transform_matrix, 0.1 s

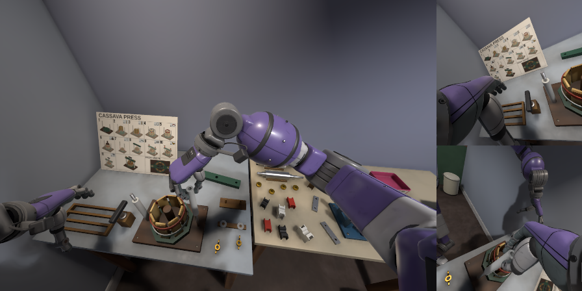R 374 -17 249, 0 1 -100, -10 99 1, 12, tips 15 32 125, 24 59 126, 6 59 125, -10 40 63. L 410 280 202, 0 0 -100, -100 0 0, 96, tips 15 24 116, 21 -118 116, 4 -118 118, -13 -119 114. Base. Camera 138 -25 606, 73 -22 -65, -29 -96 0
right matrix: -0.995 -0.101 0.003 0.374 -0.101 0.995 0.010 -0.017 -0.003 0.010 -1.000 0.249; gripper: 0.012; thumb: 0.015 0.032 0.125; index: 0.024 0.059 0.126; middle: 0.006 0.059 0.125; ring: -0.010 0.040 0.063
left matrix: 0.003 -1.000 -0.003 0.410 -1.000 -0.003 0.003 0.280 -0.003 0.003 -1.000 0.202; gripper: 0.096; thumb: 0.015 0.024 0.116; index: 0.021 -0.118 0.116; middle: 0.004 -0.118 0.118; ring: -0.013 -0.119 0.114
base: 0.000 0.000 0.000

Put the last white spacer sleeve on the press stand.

right matrix: -0.995 -0.101 0.009 0.373 -0.101 0.995 0.012 -0.017 -0.010 0.011 -1.000 0.205; gripper: 0.000; thumb: 0.015 0.037 0.123; index: 0.024 0.056 0.125; middle: 0.006 0.058 0.125
left matrix: 0.003 -1.000 -0.003 0.410 -1.000 -0.003 0.003 0.281 -0.003 0.003 -1.000 0.202; thumb: 0.014 0.024 0.116; index: 0.021 -0.117 0.117
